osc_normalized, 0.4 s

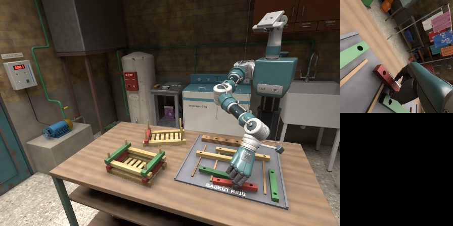R 727 61 896, 11 -36 -93, 96 29 1, 16, tips 15 25 125, 15 68 125, 6 43 74, -10 40 66, -21 39 60. Base. Camera 1298 237 1427, -71 -60 -38, -62 78 -6

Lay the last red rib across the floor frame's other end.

[0.000, 0.000, 0.000, 0.000, 0.000, 0.000, 1.00, 0.003, 0.043, -0.007, 0.005, -0.042, -0.007, 0.000, 0.000, -0.007, 0.000, 0.000, -0.008, -0.001, 0.000, -0.008, 0.000, 0.000, 0.000]
